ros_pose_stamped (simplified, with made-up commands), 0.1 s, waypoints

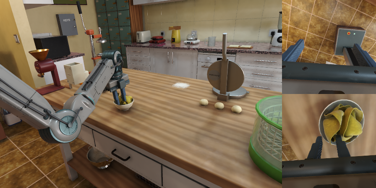R 595 -408 68, 10 -4 -99, 91 -40 11, 30. L 451 379 336, 0 0 -100, 0 -100 0, 110. Camera -95 -826 427, 84 38 -38, 38 -92 -6
right_pose: {position: {x: 0.5949, y: -0.4082, z: 0.0677}, orientation: {x: 0.837, y: 0.544, z: 0.032, w: 0.044}}
right_gripper: {position: 0.0300}
left_pose: {position: {x: 0.4507, y: 0.3786, z: 0.3356}, orientation: {x: -1.000, y: 0.000, z: 0.000, w: 0.000}}
left_gripper: {position: 0.1100}

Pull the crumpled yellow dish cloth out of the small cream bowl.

right_pose: {position: {x: 0.5955, y: -0.4091, z: 0.0613}, orientation: {x: 0.838, y: 0.543, z: 0.035, w: 0.045}}
right_gripper: {position: 0.0000}
left_pose: {position: {x: 0.4505, y: 0.3779, z: 0.3357}, orientation: {x: -1.000, y: 0.000, z: 0.000, w: 0.000}}
